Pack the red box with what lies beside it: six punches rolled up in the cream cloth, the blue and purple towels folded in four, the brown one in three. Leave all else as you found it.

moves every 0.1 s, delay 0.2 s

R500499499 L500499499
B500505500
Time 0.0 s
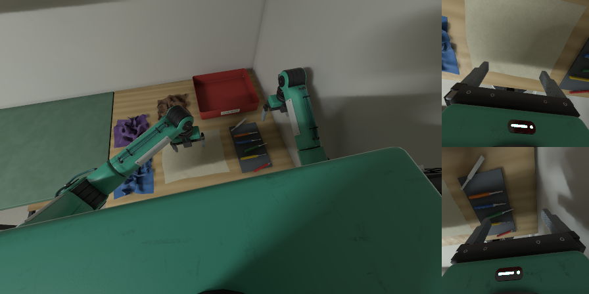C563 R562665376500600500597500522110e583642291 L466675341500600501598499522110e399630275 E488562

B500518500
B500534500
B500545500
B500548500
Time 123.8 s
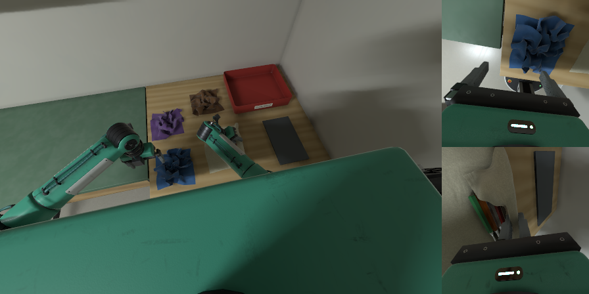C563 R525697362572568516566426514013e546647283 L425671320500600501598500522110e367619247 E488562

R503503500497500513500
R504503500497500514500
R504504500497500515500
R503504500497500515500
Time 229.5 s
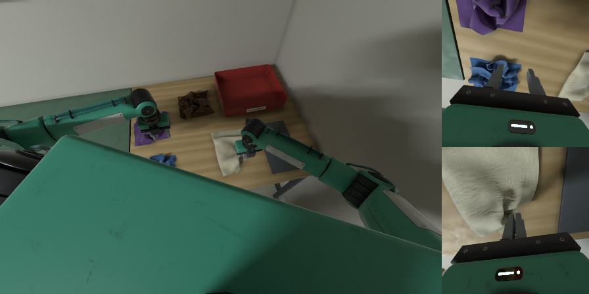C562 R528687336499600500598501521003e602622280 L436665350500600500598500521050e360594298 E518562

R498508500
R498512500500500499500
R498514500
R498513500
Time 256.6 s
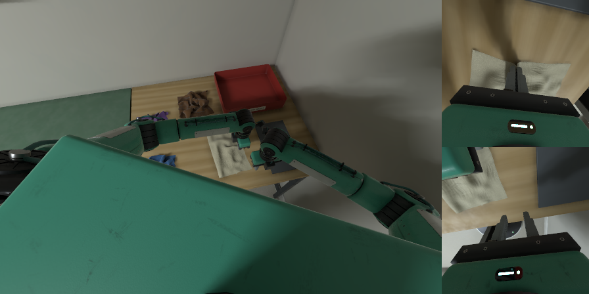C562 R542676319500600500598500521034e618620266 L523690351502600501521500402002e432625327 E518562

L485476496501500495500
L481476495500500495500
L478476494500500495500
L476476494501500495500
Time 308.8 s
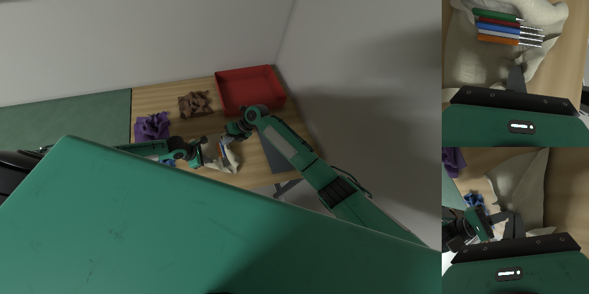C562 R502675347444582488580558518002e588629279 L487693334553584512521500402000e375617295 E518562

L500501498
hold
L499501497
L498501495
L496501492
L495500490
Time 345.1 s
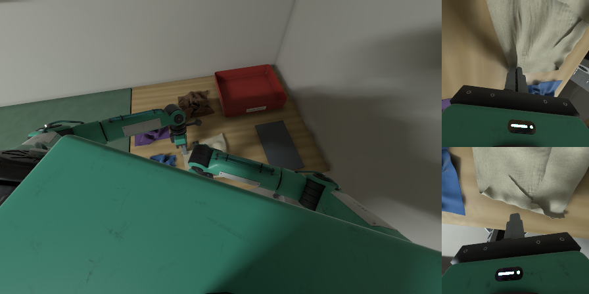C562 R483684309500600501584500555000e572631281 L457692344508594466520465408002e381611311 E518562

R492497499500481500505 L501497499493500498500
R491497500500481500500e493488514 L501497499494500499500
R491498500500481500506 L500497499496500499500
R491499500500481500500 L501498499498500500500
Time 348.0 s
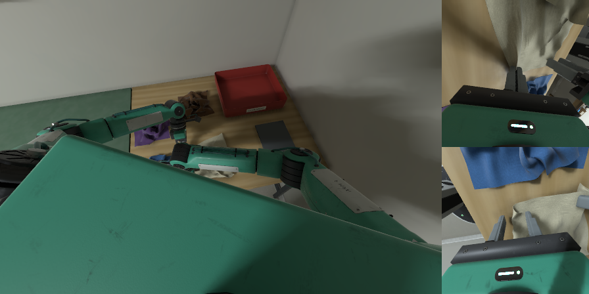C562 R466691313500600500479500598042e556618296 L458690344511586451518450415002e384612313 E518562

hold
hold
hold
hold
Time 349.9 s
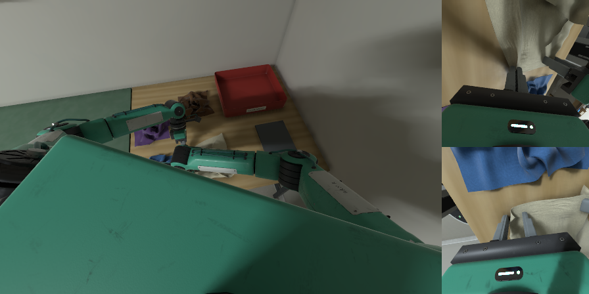C562 R466695314500600501479499598029e555619295 L458690344511586451518450415002e384613314 E518562

hold
R501502498
R501502498500500500493
hold
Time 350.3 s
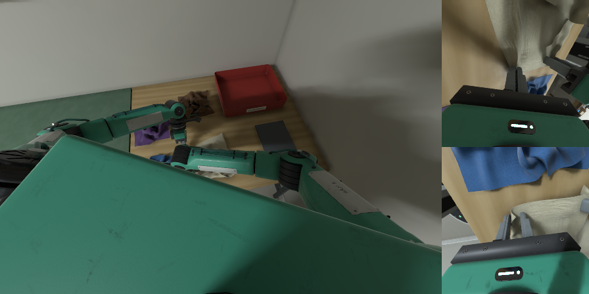C562 R466695314500600501479499598021e555619295 L458690344511586451518450415002e384613313 E518562

R501501498
hold
R501502498499500500494
hold
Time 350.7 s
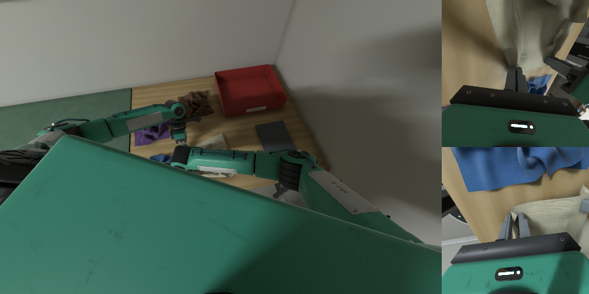C562 R466695314500600501479499598015e555619295 L458690344511586451518450415002e384613313 E518562

hold
hold
R501501498
hold
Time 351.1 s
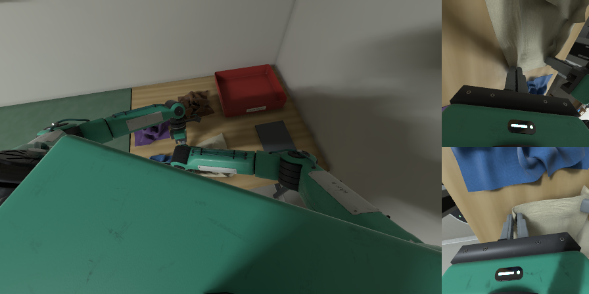C562 R466695314500600501479499598009e555619295 L458690344511586451518450415002e384613314 E518562

R501502499500500500495
hold
hold
hold
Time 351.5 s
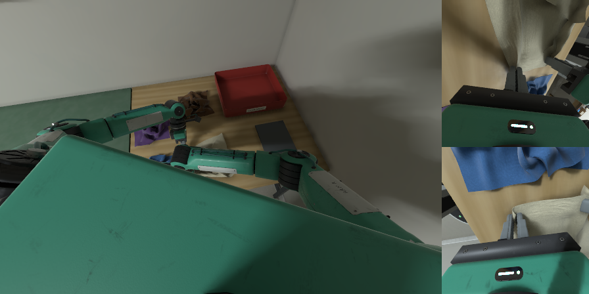C562 R466695314500600501479499598002e555619295 L458690344511586451518450415002e384613314 E518562

R501501499
hold
hold
R501502499
hold
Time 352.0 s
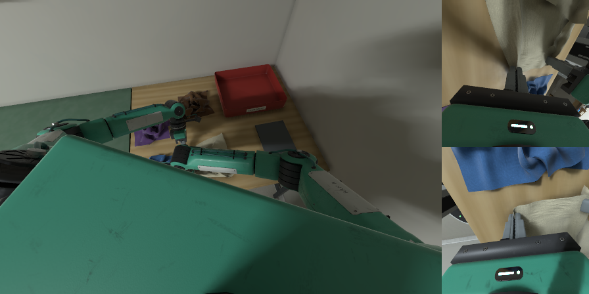C562 R466695314500600501479499598002e555619295 L458690344511586451518450415002e384613313 E518562

hold
hold
R501501499
hold
hold
R501502499
hold
hold
hold
R501501499
hold
hold
R501502499
hold
hold
hold
R501501499
hold
hold
R501502499
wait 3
R501501499
hold
hold
R501502499
hold
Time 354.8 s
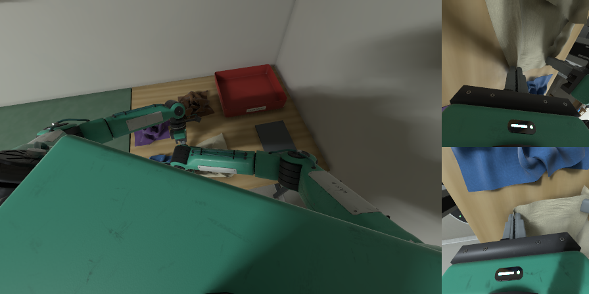C562 R466695314500600501479499598002e555619295 L458690344511586451518450415002e384613314 E518562

hold
hold
R501501499
hold
R501502499
hold
hold
R501501499
hold
R501502499
hold
hold
hold
R501501499
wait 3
R501498499500500501500 L501496500
R502494500 L502492501
R502491500 L504490501500500501500
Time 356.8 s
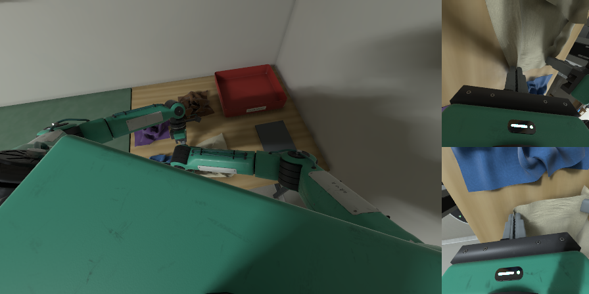C562 R466695314500600501479499598002e555619295 L458690344511586451518450415002e384613313 E518562

R502489500499500501500 L504490501
R503488500 L505489501
R503488501 L505488501
R503487501500500501500 L505488501500501501500
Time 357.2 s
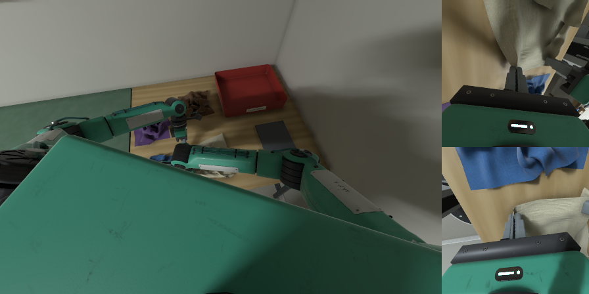C562 R466692314499600500479500598002e556618295 L459687345510587451518450415002e384612314 E518562

R504486501 L506487502
R505486501500500501500 L507486502
R505486502 L507486502
R506486502500500501500 L508486502500500501500
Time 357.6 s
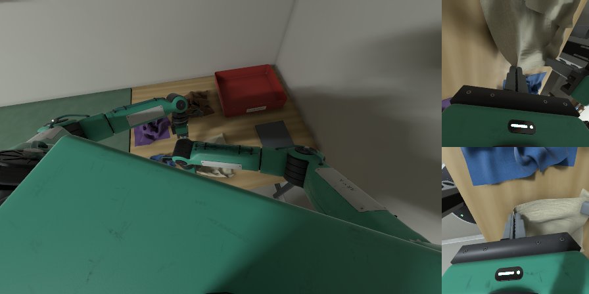C562 R468686315498600500479500598002e559617297 L461682346509587451518450415002e385611316 E518562

R507485502 L509486502
R508485502500500501500 L509486503500501501500
R509485502499500501500 L510486503
R510485502 L511485503
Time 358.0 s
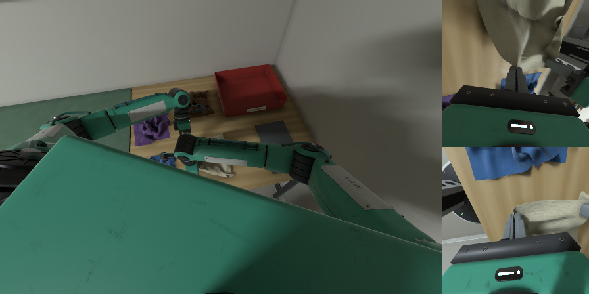C562 R470681316497600500479500598002e563615298 L464676347508587451519450415002e387610318 E518562

R511486503500500501500 L512486502500500501500
R512486503 L512487502
R513486503500500501500 L514487503500501501500
R513487503 L515488504
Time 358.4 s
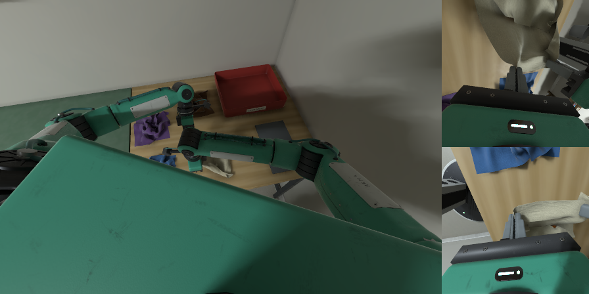C562 R474675318495600499479500598002e568613300 L468671349507587451518450415002e390610321 E518562

R515488503499500501500 L516489504
R516489503499500502500 L516490504500500501500
R517490504 L517491503
R517491504500500501500 L518492504500501501500
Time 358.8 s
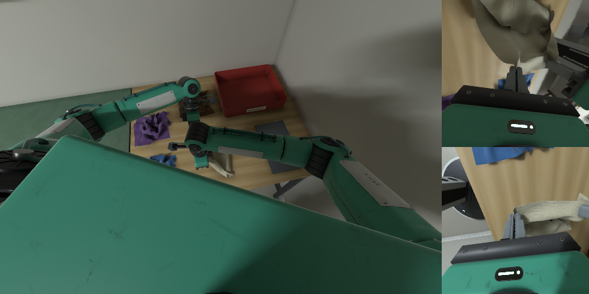C562 R480669320494600499479500598002e574610300 L474666351506587451518450415002e394610324 E518562

R518492504500500501500 L519493504500501501500
R519493504e519493500 L519494504
R520494504500500501500 L520495504501500501500
R520495505500500501500 L520496505e520498511
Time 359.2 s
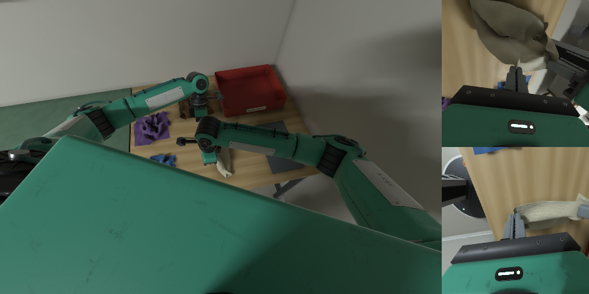C562 R487666322492600498479500598002e581609300 L481663353504587450518450415002e401611328 E518562

R520497505499500501500 L521496505500501501500e520493514
R520498505499500501500 L520498505500501501500e519490516
R520499505500500502500 L520499505e520494513
R520500505 L520500505500500501500
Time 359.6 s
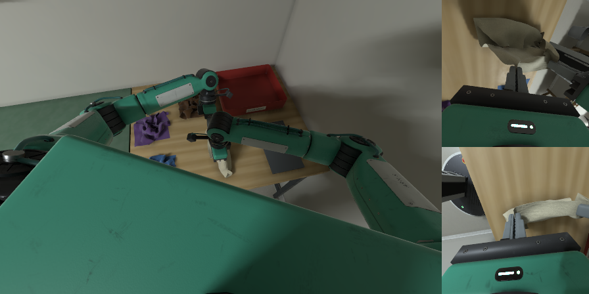C562 R495664325490599498479500598002e589606299 L489662355502587451518451415002e409610333 E518562

R520501504500500501500 L520501505
R519503504499500501500 L519503504501500501500
R519504505 L518505504501501501500
R518506504500500501500 L518506504
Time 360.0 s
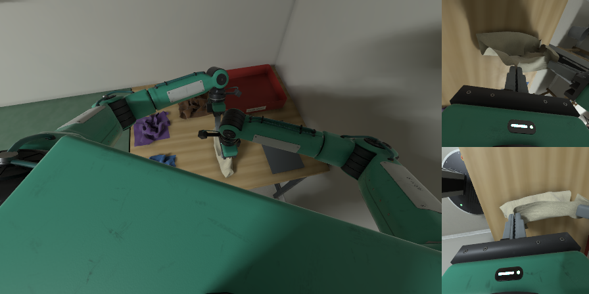C562 R503664327488599497479500598002e597606297 L498662358501587450519451415002e417609337 E518562

R518507504 L518507504500500501500
R518508503500500501500 L517508503500500501500
R516508502500500502500 L516509502
R515510502 L514510502501501501500
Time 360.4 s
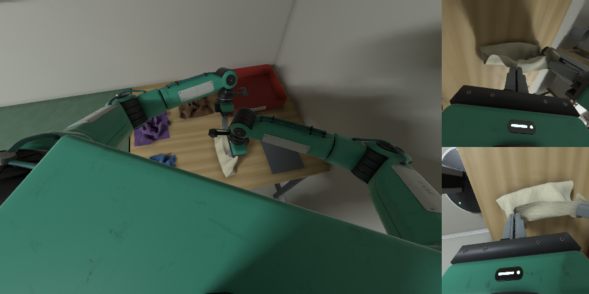C562 R511667330487599497479500598002e603605294 L505665360499587451519452415002e426610339 E518562

R514511502500500501500 L513511502
R514512502 L513511502
R513513501500500501500 L513512501500500501500
R510513501 L511512501
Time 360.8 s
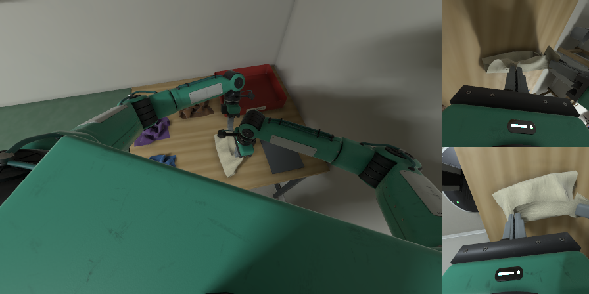C562 R517672331484599497479500598002e607606290 L511669362497587451518452414002e434610339 E518562

R510513501499500501500 L510513500
R508513500 L508513500
R507513500500500501500 L507513500500501501500
R506513500 L506513501
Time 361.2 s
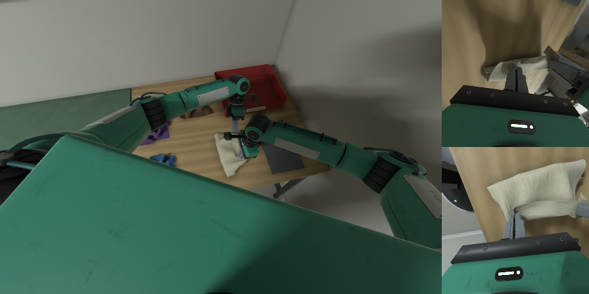C562 R522677332483598496479500598002e610608287 L516675363496587451519452414002e441612339 E518562

R506513500500500501500 L505512501
R504513500 L504512500
R503512500500501501500 L503512499501500501500
R502511500 L502511499
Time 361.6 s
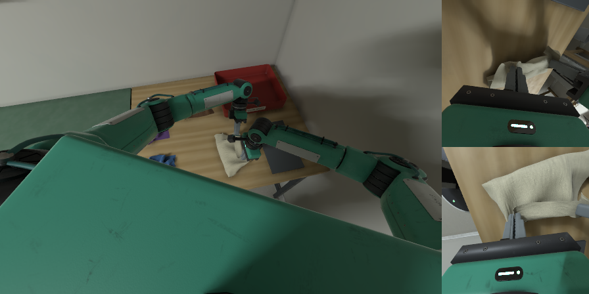C562 R524683332482598496479500598002e610610285 L519681363495587450518452414002e447613338 E518562

R502511499500500501500 L502511499
R500511499 L500511499
R499510499 L500510499500501501500
R499509499 L499509499
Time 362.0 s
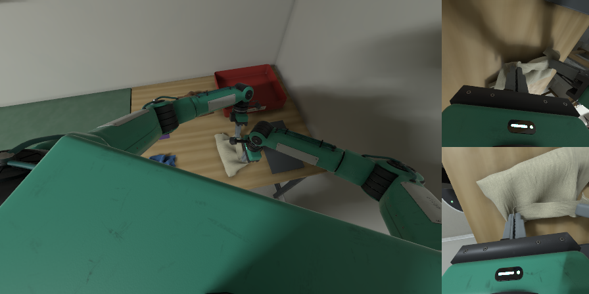C562 R525689333480598495479500598002e610612283 L520686364494587451519453414002e451614337 E518562

R499508499 L500507499
R499504499500500501500 L499504499
hold
hold
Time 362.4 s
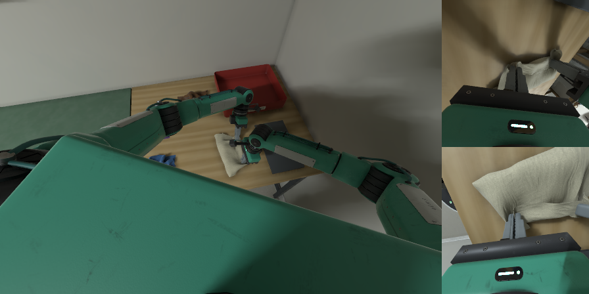C562 R525693333480598495479500598002e609614283 L520691364493587451519453414002e453614336 E518562

hold
R500500499
R500499499500500500508 L499499499500500500508
R500497499 L499497499
R501494499500500500514 L500495499500500500520
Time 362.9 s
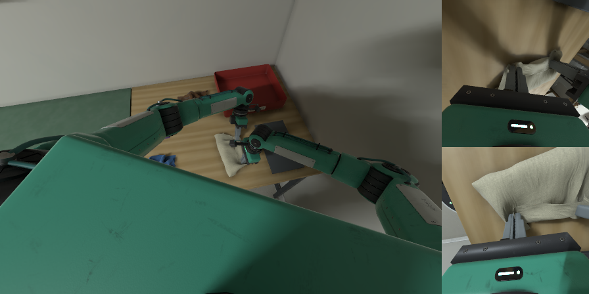C562 R525693333479598495479500598002e609614282 L520691364493587451518453414002e454614336 E518562

R502492499e502494504 L502493499
R502492499500500499500 L503491500501500500500
R501492500500501498500 L503489500502499499500
R500491499500502498503 L501487501502499499503
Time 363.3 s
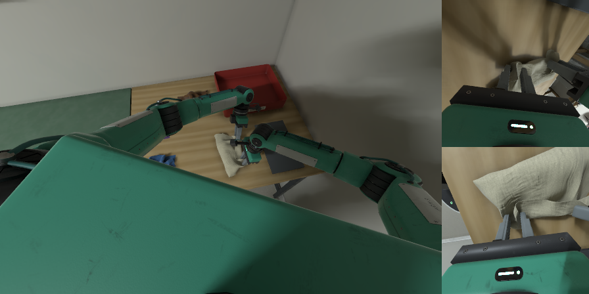C562 R525691332479598495479500598022e610613283 L521689364493587451518453414022e453614336 E518562

R500489498501502498500 L498484502502499499500e492494506
R501487498501502497500 L496482503503499498500e488493507
R500486498500503497500 L493481503503499498500
R499485497500503496505 L490481503503499498505
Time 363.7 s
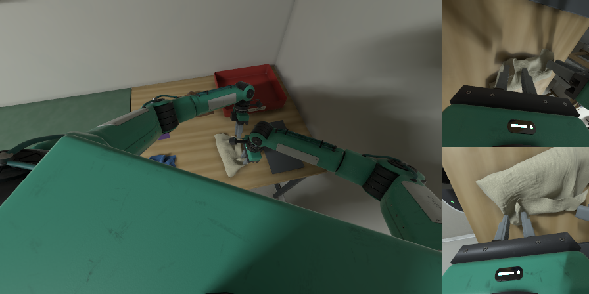C562 R526687332482598496482500598025e610611284 L521683365495588453519455413025e450613337 E518562

R498484496501503496500 L486481503504499498500
R498484495501503496500 L483482503504499498500
R497484493500503496500 L482483503504499498500
R496484493500503496505 L481485503503499497505
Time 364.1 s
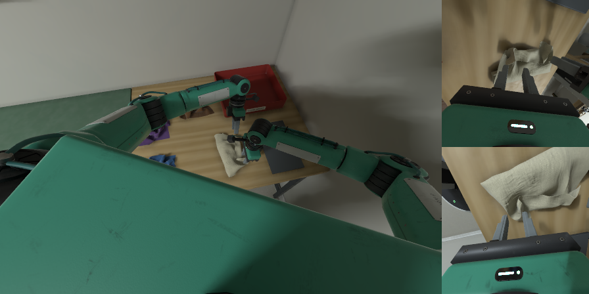C562 R526681331487599498486500599030e611609285 L516676366498591459519460410030e441611339 E518562

R496485493501503496500 L480486503503498497500
R495486493501503496500 L480487502503498498500
R495487492500503496500 L481489502504499498500
R495489492500503496504 L482491501503499498504
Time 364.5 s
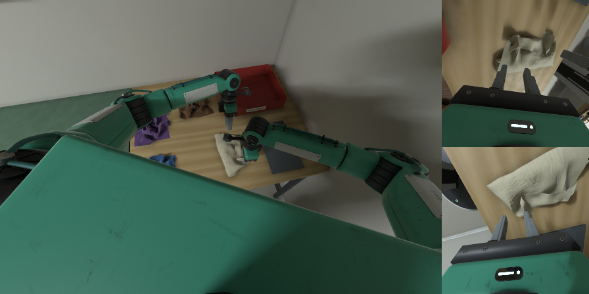C562 R524675329493600499491500600035e610607287 L508670368503593463520464409035e429610339 E518562

R495490492501503497500 L483492501503499499500
R496491493501502497500 L485493501502499499500
R497493494500501498500 L488494501502499499500
R498495495500501498500 L492495500
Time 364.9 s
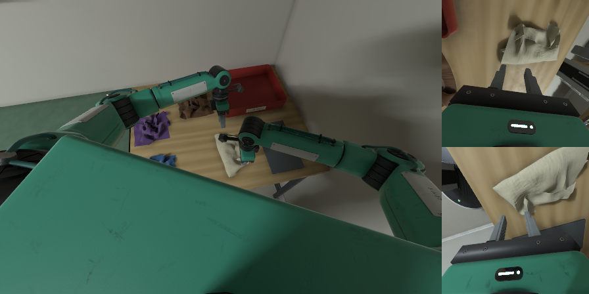C562 R522671326498600500495500600039e608606289 L501666369505595468520468408039e419608338 E518562

L496497499501500500500
R500499499 L500499499
hold
hold
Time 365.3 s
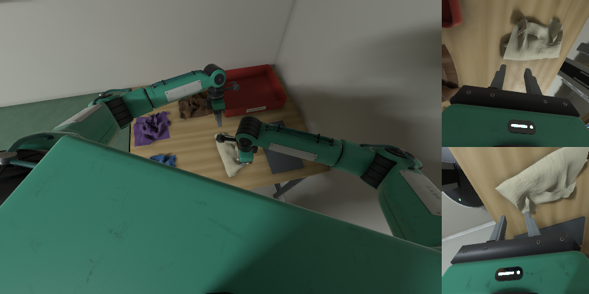C562 R521669325501600500496500600039e607606291 L498665369507595470520469407039e414607337 E518562

R500499497500503500503 L502500496501500499500
R500499495500506500505 L503501494502500499503
R501499493500508500500 L503502493502500499500
R501498493500509501500 L503503493502500498500
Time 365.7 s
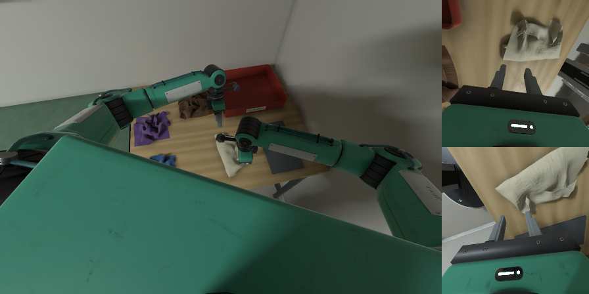C562 R521669324501600500499500600044e607606290 L498666369507595470520470407039e414608337 E518562

R501498492500511501500 L504504492503499498503
R500498491500512500505 L505504492504499498505
R501498490500513500500 L505504490504500498500
R501498490500514500504 L506505490504500497500
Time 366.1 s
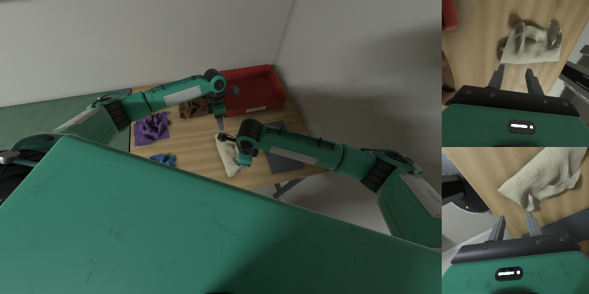C562 R521669321500600500514500599049e608608288 L500667366510596474520473406047e413609335 E518562

R501498489500515500500 L506506489504499497500
R501498489500516500504 L506506489504499498505
R501498489500516500500 L506506488504500498500
R501498489500517500503e501506494 L507506489504500497500e497503497
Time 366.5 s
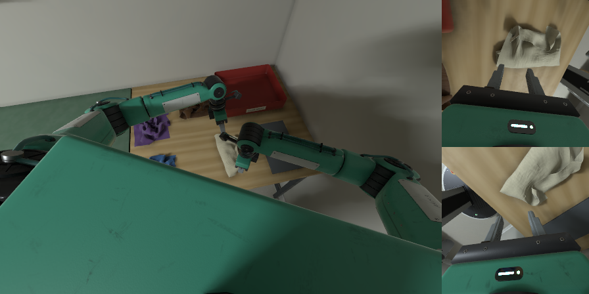C562 R522668318500600500534500594057e608612285 L502670362514597480520477405052e410611333 E518562

R501498489501517500500 L507507489505499497500
R500498488501517500504 L506508489505499497505
R501498488500517500500 L506509488504499497500
R501498488500517500503 L506508489504499497503
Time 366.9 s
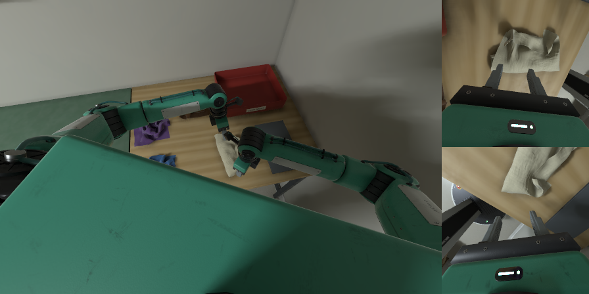C562 R522667313500600500557500582064e609614282 L505673358518597487520483403057e409613331 E518562

R501498488500517500500 L505509490505500497500
R501498488500517500504 L505509491505500497503
R501498488500516500500 L505509492505499497500
R501498489500515500503 L505510491504499497500
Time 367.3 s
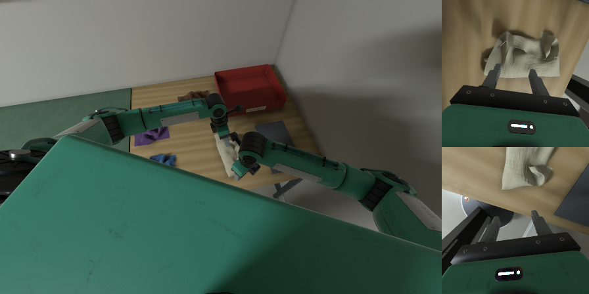C562 R522666309500600500576500565071e609619278 L507677354522597493520488403063e407616328 E518562

R500498489500515500500 L504510492504500497500
R500498490500515500500 L504509493504500498504
R501498491500514500500 L503509494504500498500
R501498492500512500505 L503509495504499498500
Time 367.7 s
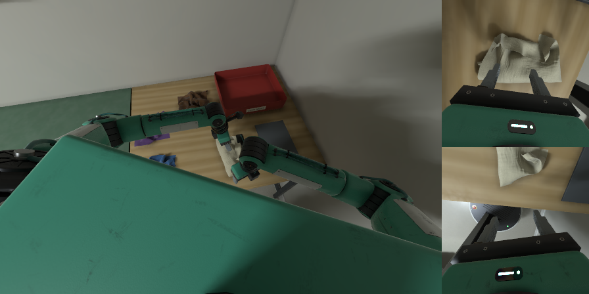C562 R522666304500600500589500546074e609623273 L509682351526596499520494402067e406618325 E518562

R501499492500511500500 L502508496503499498500
R501499492500510500500 L501507497503500498500
R500499493500509500500 L501506498
R500499494500507500500 L501506497502500499503
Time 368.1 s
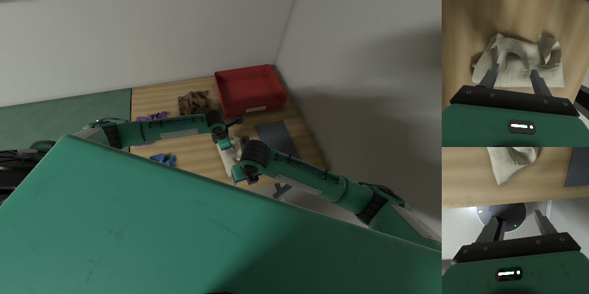C562 R523665301500600500596500529079e608626270 L510685349529596504521498402067e405621322 E518562

L502507498
L502508499
L503508500
L504507500
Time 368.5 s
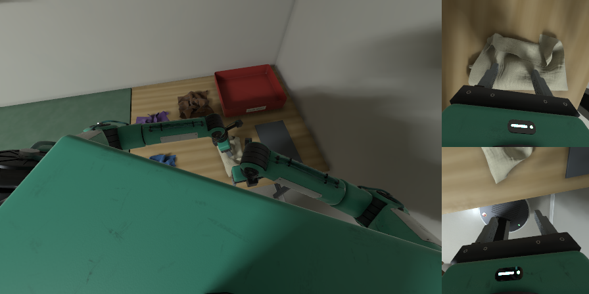C562 R523665300500600500598500521079e608627267 L511689349530595506521500402070e405622320 E518562

R500499499 L505504500
L505503500
L507503500
L509503501
